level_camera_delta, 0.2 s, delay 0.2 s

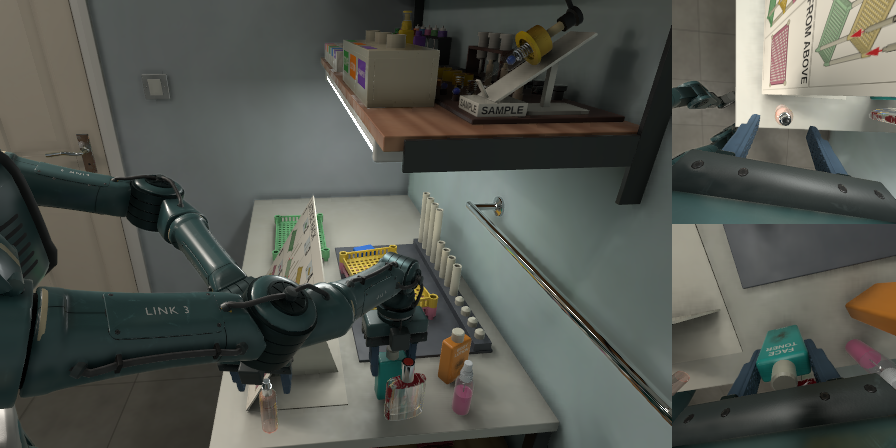R 108 598 611, 0 100 -1, 99 0 14, 56. L -117 551 522, 2 97 26, 100 -1 -6, 65. Base. Camera 670, 0 44 90, 100 0 0

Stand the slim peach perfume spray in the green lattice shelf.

R500500500500500500494 L500544511500500500500 B500500500
